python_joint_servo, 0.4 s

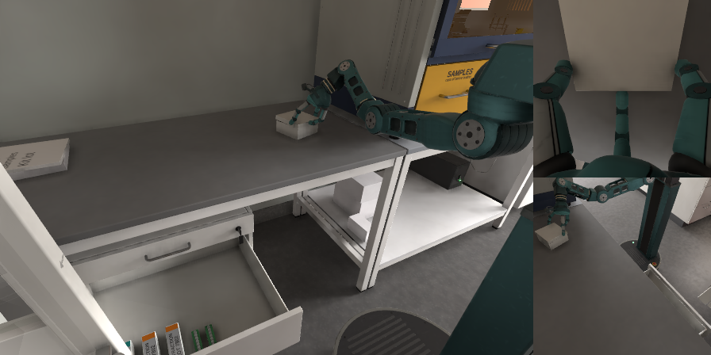R joints 9 69 50 49 -97 108, 720 7 909, 23 12 -97, -23 -96 -17, 99, tips 0 -84 152, 74 43 151, 3 -2 142. Torso joints 476. Camera -228 656 1338, 77 -36 -52, -43 -90 0
arm.servo_j([0.153, 1.212, 0.870, 0.850, -1.694, 1.883])
arm.gripper.move(0.099)
arm.move_thumb(0.000, -0.084, 0.152)
arm.move_index(0.074, 0.043, 0.151)
arm.move_middle(0.003, -0.002, 0.142)
torso.move(0.476)

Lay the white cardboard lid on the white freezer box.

arm.servo_j([0.131, 1.242, 0.812, 0.795, -1.693, 1.874])
arm.gripper.move(0.084)
arm.move_thumb(0.000, -0.080, 0.154)
arm.move_index(0.068, 0.039, 0.153)
